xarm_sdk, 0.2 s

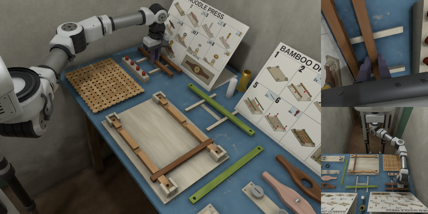R 851 242 31, 0 1 -100, -100 0 0, 17. Base. Camera 217 -552 739, 47 53 -71, 79 -61 7
arm.set_servo_cartesian([851.0, 241.9, 31.0, 179.9, 0.4, -90.1])
arm.set_gripper_position(130)
base.move(0.0, 0.0, 0.0)

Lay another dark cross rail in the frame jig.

arm.set_servo_cartesian([851.0, 241.9, 39.0, 179.9, 0.3, -90.1])
arm.set_gripper_position(0)
base.move(-0.1, 0.0, 0.0)
